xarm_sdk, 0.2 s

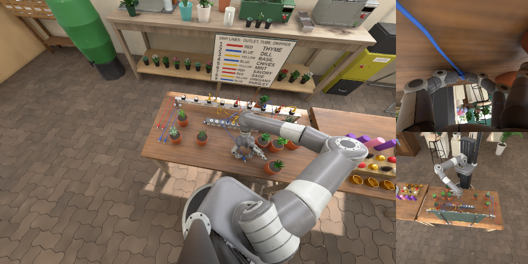R 399 107 9, -37 -40 -84, 52 -84 17, 11, tips 0 -19 157, 30 125 157, 0 15 161, -30 125 157. Base. Head 35 61. Camera -7 194 859, 40 28 -87, 57 -82 0
arm.set_servo_cartesian([398.6, 106.9, 8.9, 168.5, 31.3, 25.7])
arm.set_gripper_position(64)
arm.move_thumb(0.0, -19.3, 157.1)
arm.move_index(30.3, 124.7, 157.0)
arm.move_middle(0.0, 15.5, 160.9)
arm.move_ring(-30.3, 124.5, 156.8)
base.move(0.0, 0.0, 0.0)
head.move(35.1, 60.8)

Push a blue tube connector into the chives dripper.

arm.set_servo_cartesian([399.1, 105.1, 5.9, 168.0, 31.4, 25.3])
arm.set_gripper_position(37)
arm.move_thumb(0.0, -19.3, 156.0)
arm.move_index(30.3, 121.7, 159.0)
arm.move_middle(0.0, 10.6, 157.9)
arm.move_ring(-30.3, 119.5, 160.8)
base.move(0.1, 0.0, 0.0)
